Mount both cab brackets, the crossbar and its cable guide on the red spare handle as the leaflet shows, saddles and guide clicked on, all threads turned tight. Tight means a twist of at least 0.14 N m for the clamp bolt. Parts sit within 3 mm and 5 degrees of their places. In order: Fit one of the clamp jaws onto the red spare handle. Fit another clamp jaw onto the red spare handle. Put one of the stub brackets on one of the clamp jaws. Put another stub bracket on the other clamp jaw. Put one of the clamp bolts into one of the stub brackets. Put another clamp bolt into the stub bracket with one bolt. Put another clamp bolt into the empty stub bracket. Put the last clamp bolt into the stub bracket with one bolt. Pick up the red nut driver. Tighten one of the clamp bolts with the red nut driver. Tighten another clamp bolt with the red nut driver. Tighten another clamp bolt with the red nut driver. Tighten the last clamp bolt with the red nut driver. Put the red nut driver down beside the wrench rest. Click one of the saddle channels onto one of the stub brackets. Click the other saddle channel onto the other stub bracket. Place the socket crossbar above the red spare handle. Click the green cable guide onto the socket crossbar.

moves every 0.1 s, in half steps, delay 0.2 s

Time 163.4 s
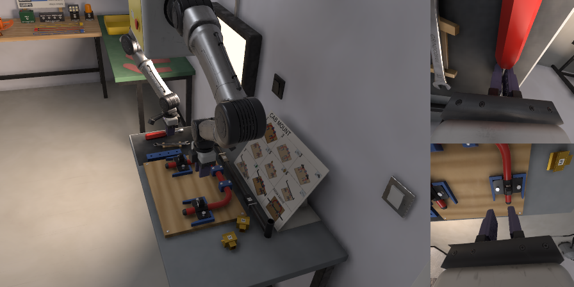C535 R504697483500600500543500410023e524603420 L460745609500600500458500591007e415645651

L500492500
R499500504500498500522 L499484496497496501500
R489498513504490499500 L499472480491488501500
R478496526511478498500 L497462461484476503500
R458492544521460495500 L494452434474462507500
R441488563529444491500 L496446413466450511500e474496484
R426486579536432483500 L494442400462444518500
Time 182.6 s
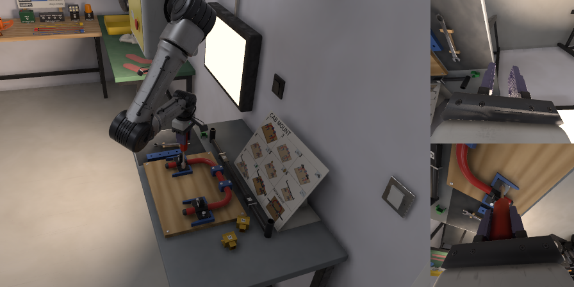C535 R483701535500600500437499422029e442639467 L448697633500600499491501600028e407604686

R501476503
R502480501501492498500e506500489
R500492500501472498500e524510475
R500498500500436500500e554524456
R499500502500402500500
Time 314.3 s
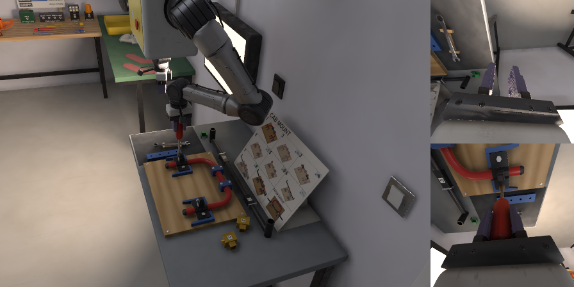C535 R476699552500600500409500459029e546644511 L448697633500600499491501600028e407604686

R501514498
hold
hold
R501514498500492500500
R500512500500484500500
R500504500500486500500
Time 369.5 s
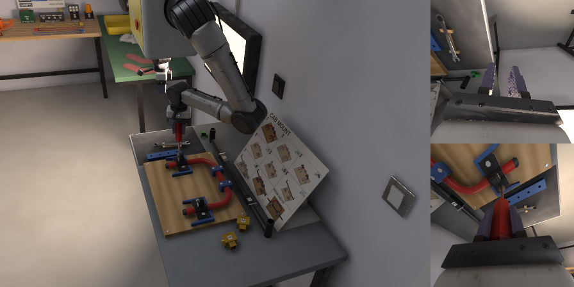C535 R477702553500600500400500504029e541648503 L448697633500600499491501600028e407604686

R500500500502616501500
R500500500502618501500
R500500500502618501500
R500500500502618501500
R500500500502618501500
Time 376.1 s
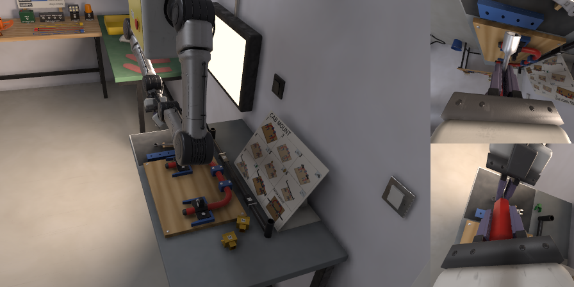C535 R458693561474566570570462561029e497648452 L453706572524575438593500535007e413633667

hold
hold
R500500500500500500516
hold
hold
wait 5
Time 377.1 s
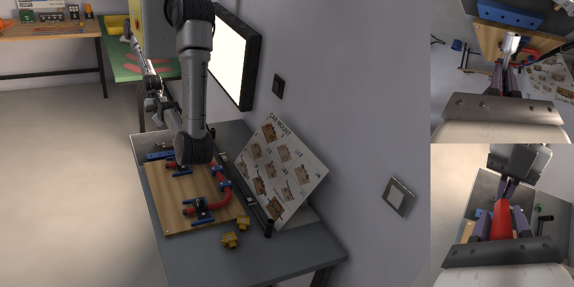C535 R457693561474566570570462561045e497648452 L453706572524575439593500536007e413633667

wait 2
R502494494
R505486487
R510476474
R513470464
R515466452498500499500
R517466442494500498500 L500500500502502501500
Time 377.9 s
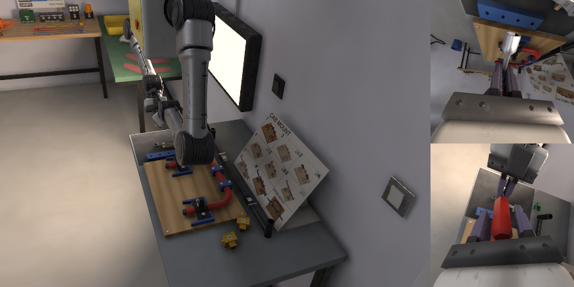C535 R459688556474566570570463561045e499644447 L453706572524575438593500536007e413633667

R520478427489500496500 L502506507508508496500
R523494413481500493500 L505516517514516492500
R526512399472500490500 L505530532523528485500
R527522391466500488500 L509540546533542480500
R526526384464500487500 L511550557542556479500
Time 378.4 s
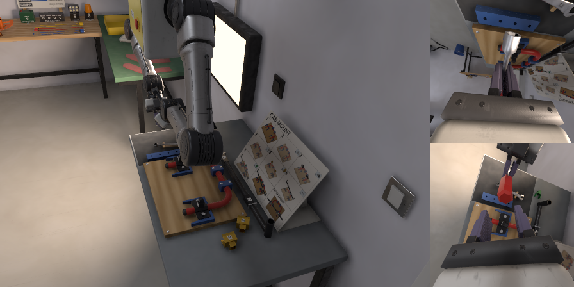C535 R466684534478577560568468566045e503630432 L454709576521580444597491523007e417634668

R526528382464500487500 L515558565546566479500
R528528382462500486500 L515560569545572480500
R528528382462500486500 L513560571543574486500
R528526382462500486500 L513558571543574492500
R526524382462500486500e522454480 L514558567542574496500
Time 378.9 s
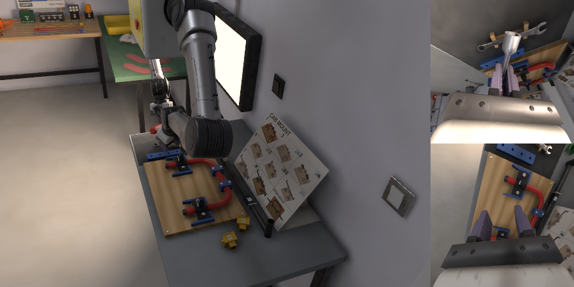C535 R473692503489594531565483575045e508613421 L457724593511595470587477457007e434636673

R525522392466500490500 L514552561536570500500
R523520408472500490500 L510542553528560504500
R514514433479500492500 L507530539519542505500
R507508458487500495500 L504520525513528505500
R506504479492500497500 L502508511508514503500
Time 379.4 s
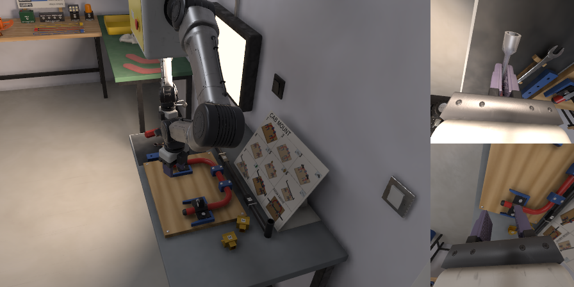C535 R479697478498600505564497577045e512603417 L460736607502600496550495414007e450639672

hold
hold
hold
L500500500
hold
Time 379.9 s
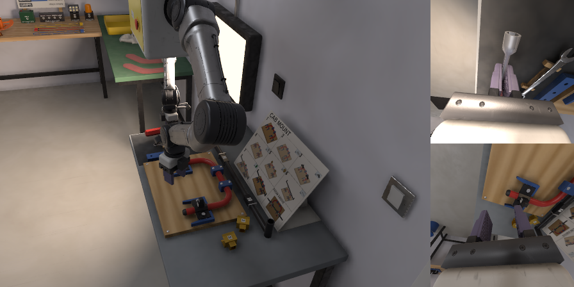C535 R480697474500600500564500577045e512602416 L460738609500600500542500409007e452640671

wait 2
L500504500
L500510500
L500516500
L498520499501500498500
L498520499
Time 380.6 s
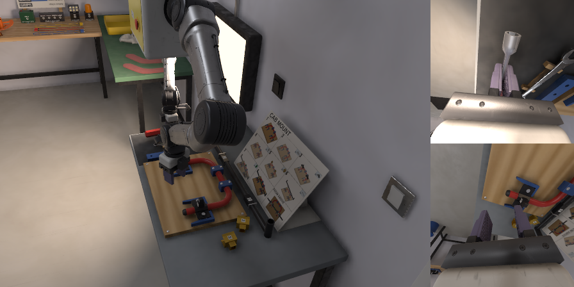C535 R480697474500600500564500577045e512603416 L460741609500600500542500409007e452640670

L501518498e507506492
L502512501e508504495
L500506500e505502498
hold
hold
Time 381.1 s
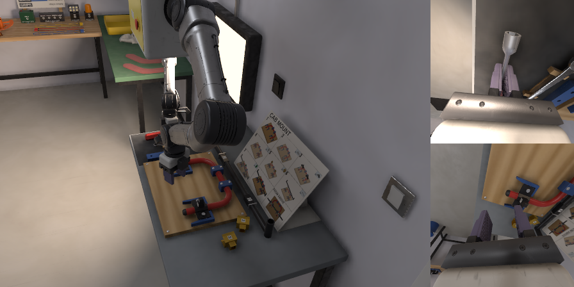C535 R480697474500600500564500577045e512603416 L460744609500600500542500409007e453642668

L500502500501500498519
hold
hold
hold
hold
hold
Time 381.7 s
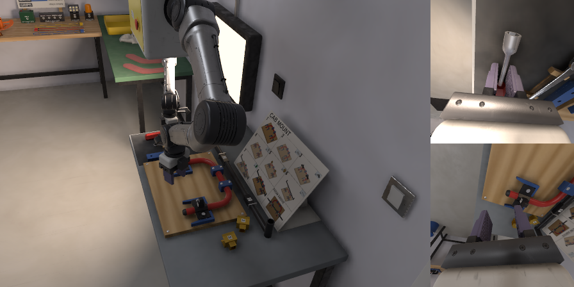C535 R480697474500600500564500577045e512603416 L460745609501600500542500409026e453642668

L500500500
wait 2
R510508495496502499515 L500492500
R523518489491506497500 L500482500
R544532480484512492500 L501466504500496500500
R560546471478516490500 L497452509500490500500
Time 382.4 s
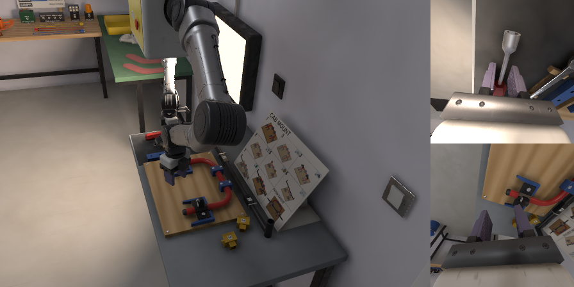C535 R483699473501600497565501576045e512603417 L460743609501600500542500409026e453642669

R573556463473520486500 L491436518500472500500
R583562460468524482500 L485424529500450500500
R588564458469524480500 L477416545500428500500
R588564458470524478500 L474412554500412500500
R588564458468522476500 L472410558498402499500
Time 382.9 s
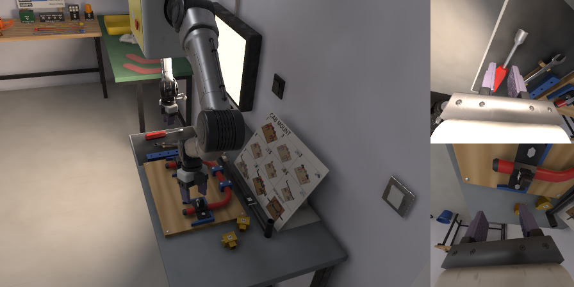C535 R503714463512595472579508561060e513612421 L457725615501600500571500430026e442631680

R585562459471520474500 L470410559498402499500
R578556462474518478500 L471416557500408500500
R567546467478516479500 L476426549500418500500
R551534476483512483500 L483446536500438500500
R531522486489506490500 L489466524500460500500
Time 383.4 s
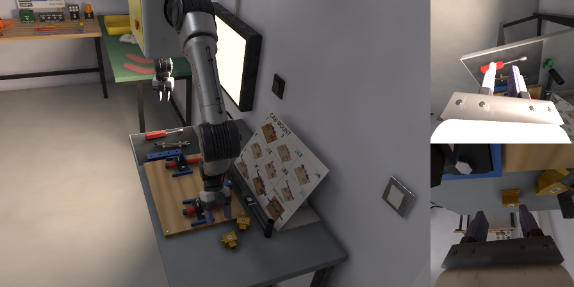C535 R526731452524580445591502542060e513626431 L449700631501600500599499512026e424608692

R514510492 L495484509500478500500
R503502497499502497500
L498500499
R500500500500500500500 L499500502
hold
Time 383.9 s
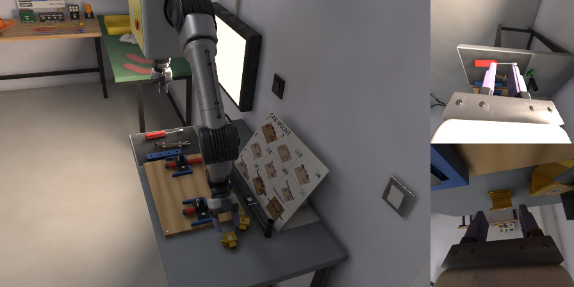C535 R529733451525577441592500540060e513629433 L448697633501600501597499526026e422603693

hold
hold
R501504496
R503510491
R505516485
R507522481
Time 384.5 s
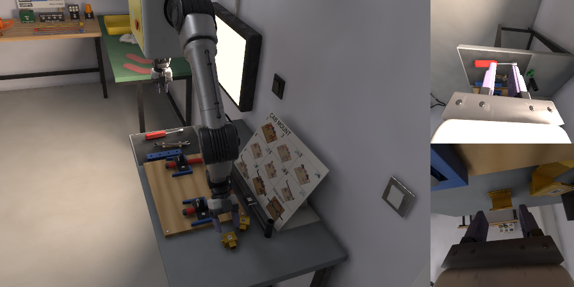C535 R529734450525577441592500540060e513629434 L448697633501600501597499526026e422603693

R508526477
R509526476
R508522479
R505518485
R503514491
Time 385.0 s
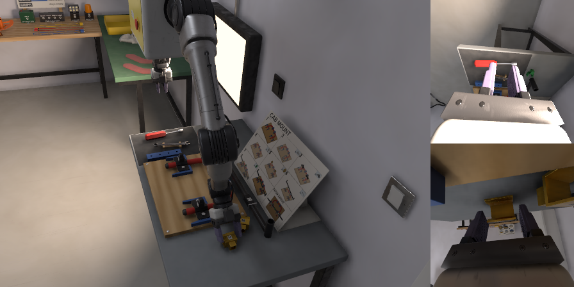C535 R531741444525577441592500540060e513631436 L448697633501600501597499526026e422603693

R502508494
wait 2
R500500500500500500460
R501500498500500500460
R500500500500500500460
R500500500
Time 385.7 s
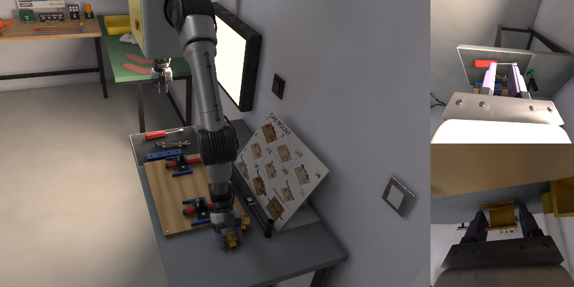C535 R532742443525577441592500540060e513632436 L448697633501600501597499526026e422603693

R500500500500500500460
R500500500500500500460
R500500500500500500490
R500500500500500500490
R500500500500500500490
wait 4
R500494500
R497486503499498504500
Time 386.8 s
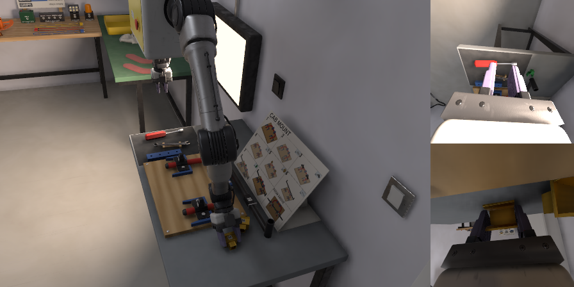C535 R532742443525577441592500540046e513632436 L448697633501600501597499526026e422603693

R493476508499492515500
R485468518500486530500
R478460530500478547500
R468458540503468563500
R464458546507462573500
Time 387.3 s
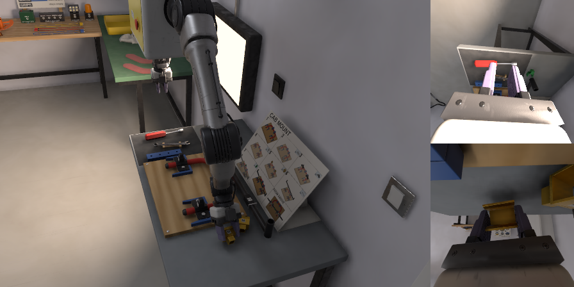C535 R528734448512582444582524552046e516627433 L448697633501600501597499526026e422603693

R460458551512458577500
R459456553519456577500
R457456554526456575500
R457458553533456574500
R459460553538458571500
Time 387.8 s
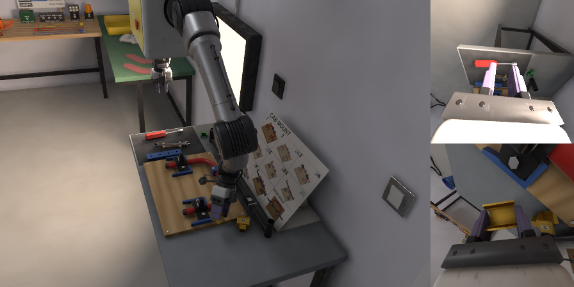C535 R518724460477585453532552579046e525620431 L448697633501600501597499526026e422603693

R460464556544458567500
R461470554547462564500
R463482548546468555500
R472494541542474543500
R481502527530484528500
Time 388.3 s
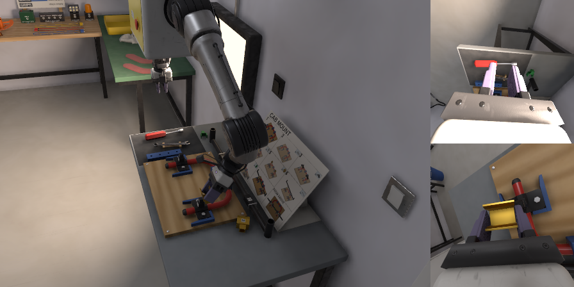C535 R507715474442576470475519595046e530620433 L448697633501600501597499526026e422603693

R490506516517492517500
R495504507508496507500
hold
hold
R501500498500500500500
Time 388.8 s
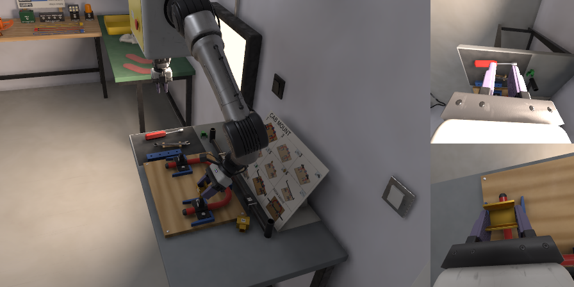C535 R504716478434571476465500594046e530622435 L448697633501600501597499526026e422603693

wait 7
R499506497
R499512497
R496520499
R498524499500502500500
R498524499
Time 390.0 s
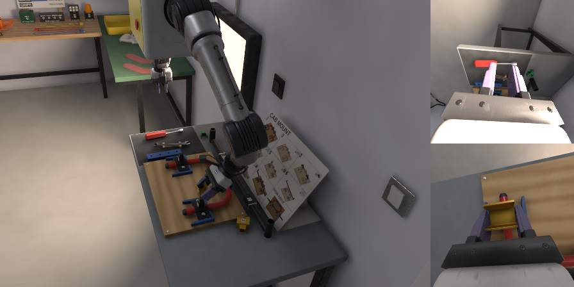C535 R504718477434571476465500594046e530623436 L448697633501600501597499526026e422603693

R501522498
R500518500
R500514500
R500514500
R500516500
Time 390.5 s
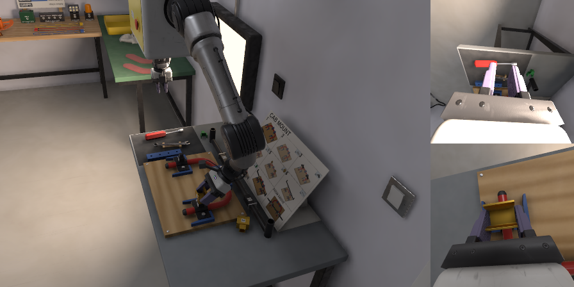C535 R503723477433570476466500594046e529626438 L448697633501600501597499526026e422602693

hold
hold
R501508498
R501500498
R501496498
R501494498
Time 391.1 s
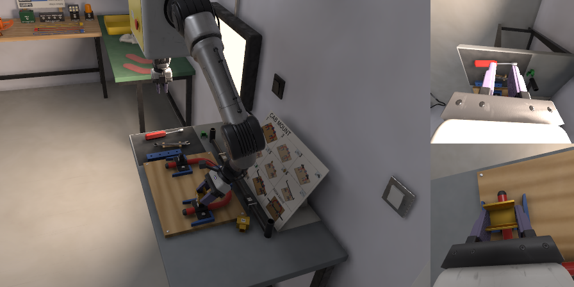C535 R503723477433571476466500594046e529626438 L448697633501600501597499526026e422603693

hold
hold
R503496499 L501500498
R504500499
R506500500
hold
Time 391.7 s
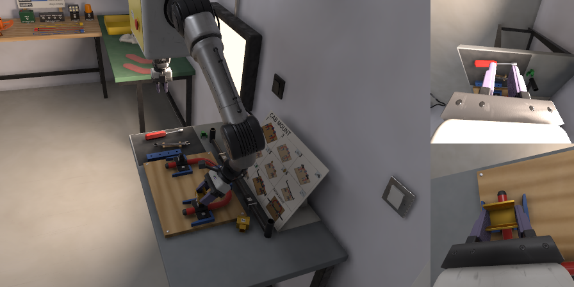C535 R503723477433571476466499594046e529626438 L448697633501600501597499526026e422602694

R506500500
hold
R503500499
R501500498501500498514
hold
hold
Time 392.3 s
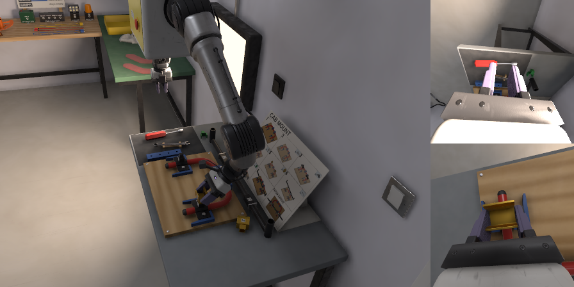C535 R503723477433571476466500594046e529626438 L448697633501600501597499526026e422603693

hold
hold
hold
hold
hold
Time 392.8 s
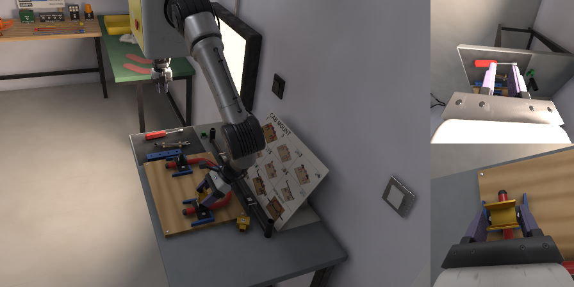C535 R504723477434571476466500594060e529626438 L448697633501600501597499526026e422603693

hold
R500492500
R500482500
R500466500
R502454501
R515450495499504491500
R532458488499508480500
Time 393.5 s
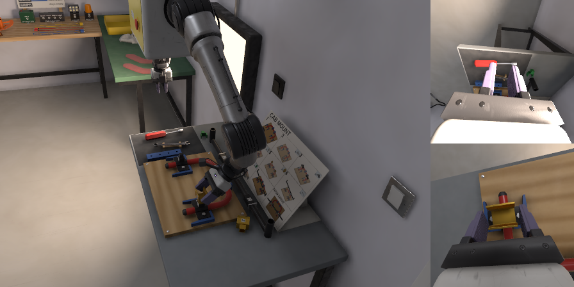C535 R504716477434571476466500594060e530622435 L448697633501600501597499526026e422603693

R556482480500516466500
R581512472500524453500
R598540465502530443500
R607556463506534438500
R604558466509536440500
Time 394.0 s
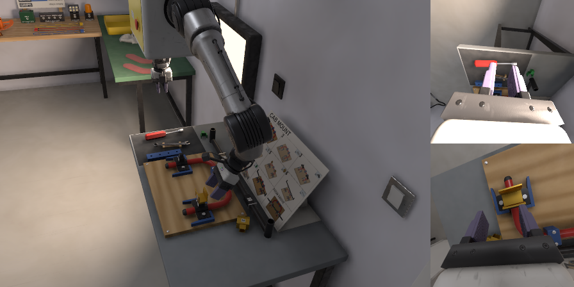C535 R521715471459590486485509598060e530611427 L448697633501600501597499526026e422603693

R595552469511532447500
R570538477510524461500
R546524485507516475500
R522512493503508486500
hold
